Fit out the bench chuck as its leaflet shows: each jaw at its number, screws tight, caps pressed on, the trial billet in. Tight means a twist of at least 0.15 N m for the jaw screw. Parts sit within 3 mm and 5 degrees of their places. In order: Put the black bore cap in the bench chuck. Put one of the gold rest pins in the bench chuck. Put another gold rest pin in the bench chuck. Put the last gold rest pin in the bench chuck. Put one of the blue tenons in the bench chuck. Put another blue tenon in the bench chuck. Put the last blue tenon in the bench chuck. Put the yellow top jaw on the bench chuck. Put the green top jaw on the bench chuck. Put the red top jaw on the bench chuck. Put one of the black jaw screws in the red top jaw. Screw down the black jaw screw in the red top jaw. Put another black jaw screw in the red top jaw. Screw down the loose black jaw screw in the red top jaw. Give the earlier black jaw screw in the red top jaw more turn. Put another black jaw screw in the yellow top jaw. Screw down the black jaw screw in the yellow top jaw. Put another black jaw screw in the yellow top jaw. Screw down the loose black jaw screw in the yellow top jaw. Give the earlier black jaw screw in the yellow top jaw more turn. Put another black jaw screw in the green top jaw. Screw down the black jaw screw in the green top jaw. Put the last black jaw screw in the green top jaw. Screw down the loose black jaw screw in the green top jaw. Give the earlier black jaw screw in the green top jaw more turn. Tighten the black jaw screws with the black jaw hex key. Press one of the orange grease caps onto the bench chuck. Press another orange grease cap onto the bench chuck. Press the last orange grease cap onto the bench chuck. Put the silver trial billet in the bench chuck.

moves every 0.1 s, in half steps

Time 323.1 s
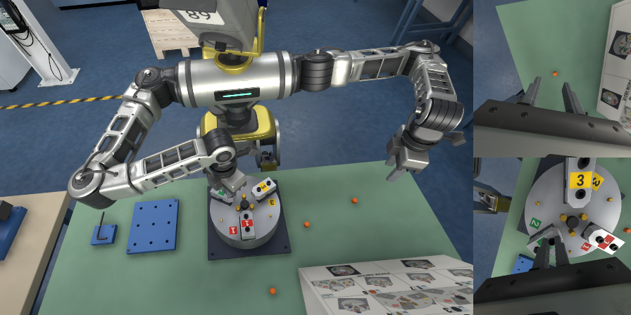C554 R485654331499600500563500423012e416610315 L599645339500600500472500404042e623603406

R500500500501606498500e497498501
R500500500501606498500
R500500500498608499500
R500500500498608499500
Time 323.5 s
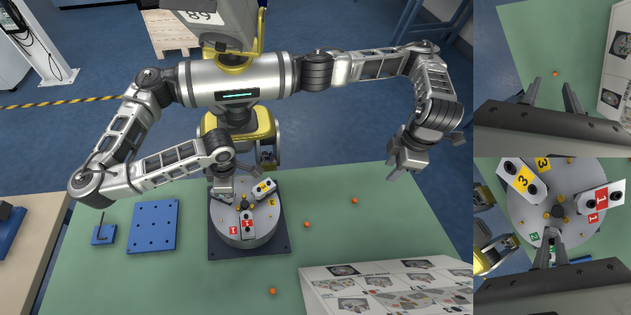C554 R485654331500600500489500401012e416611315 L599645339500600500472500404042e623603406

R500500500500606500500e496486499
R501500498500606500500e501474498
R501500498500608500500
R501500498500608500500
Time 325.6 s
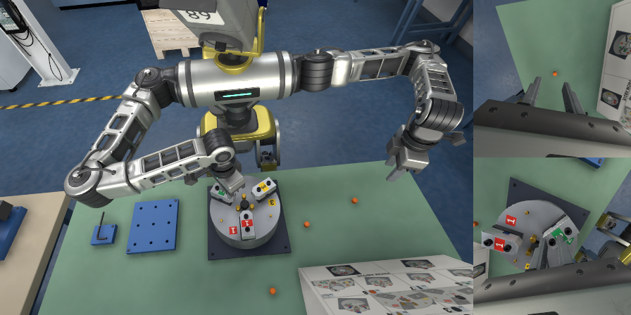C554 R485654331500600500437500578020e416608315 L599645339500600500472500404042e623603406

R500486500
R500470500
R500452500e503450497
R500442500e501436498 Le500500500
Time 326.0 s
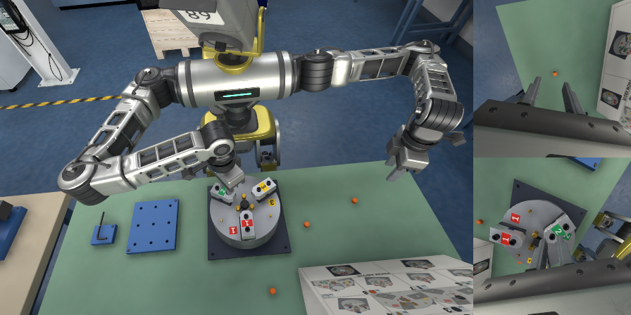C554 R485646331500600500437500578020e416603314 L599645339500600500472500404042e623602406

R500458500
hold
hold
R500500500
B499500500
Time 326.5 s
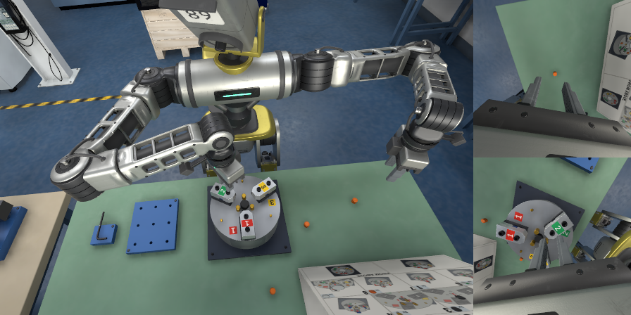C554 R485643331500600500437500578020e416598314 L599645339500600500472500404042e623603406

B493500502
B483500505
B470500509
B459500513
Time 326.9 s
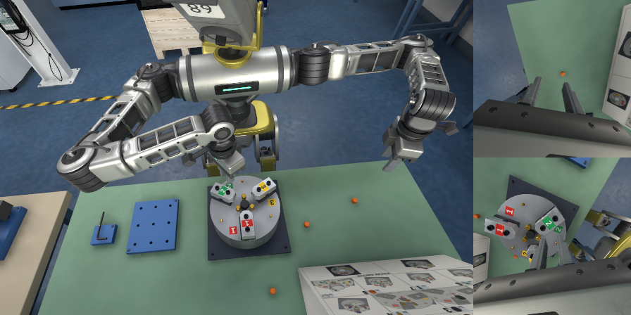C554 R486643340500600500436500577020e417598320 L599645350500600500474500404042e622602414

B449499516
B442499517
B437499519
B435499520
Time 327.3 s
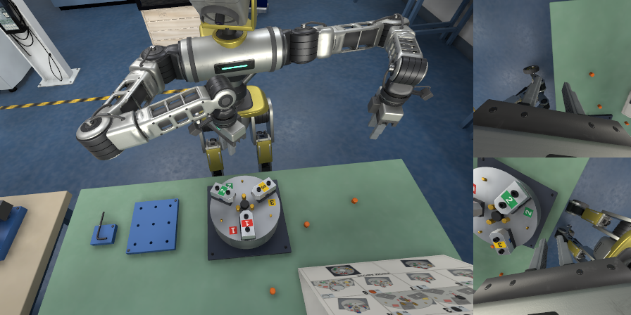C554 R487643365500600500432500573020e418598340 L599645381500600500479500402042e619603445

B436499520
R500500500 B439499519
B443499517
B451499515
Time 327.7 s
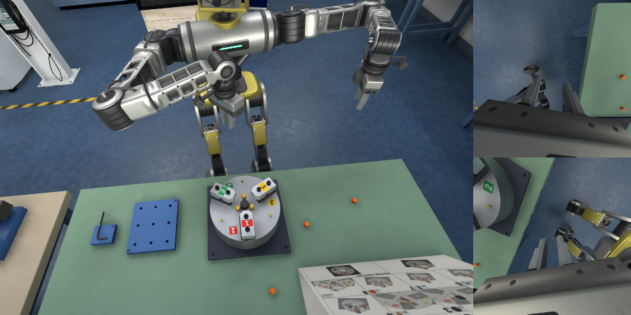C554 R486642391500600500428500569020e419598362 L597645413500600500484500401042e613603479

B460499512
B471499509
B484500505
hold
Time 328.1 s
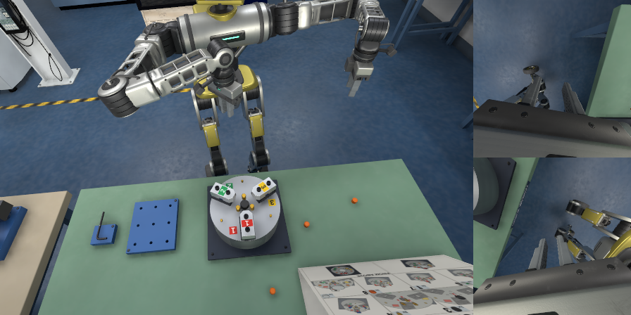C554 R485642402500600500426500568020e419598374 L595645426500600500487500401042e609603495

hold
hold
hold
hold
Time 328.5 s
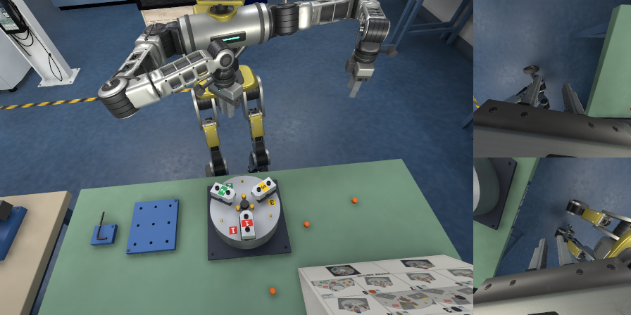C554 R485643401500600500426500568020e419598373 L595645425500600500487500401042e609603495

hold
hold
R500508500e500508500 L500508500e500508500
R500522500e500522500 L500522500e500522500
R500538500e500536500 L500538500e500536500
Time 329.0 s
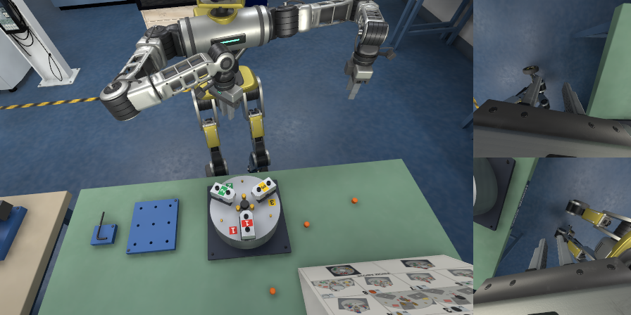C554 R485646401500600500426500568020e419600373 L595648426500600500487500401042e609605495

R500548500e500546500 L500548500e499542502
R500550500e500548500 L500552500e499542502
R500546500e500544500 L500546500e499540502
R500538500e500538500 L500538500e500538500
